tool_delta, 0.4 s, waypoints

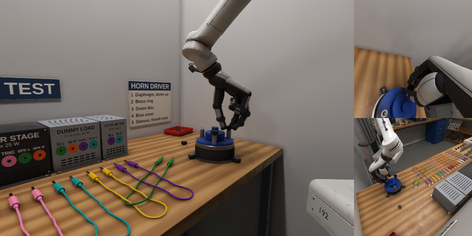R 190 123 704, 0 100 1, 98 0 20, 16, tips 20 46 176, 33 84 177, 9 84 177, -14 61 80, -31 59 73. Base. Camera 1038, 0 14 99, 100 0 0

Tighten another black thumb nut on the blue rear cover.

R500501501499498602485t502513496i499496498m499495498r500500500l501499501 B500500500
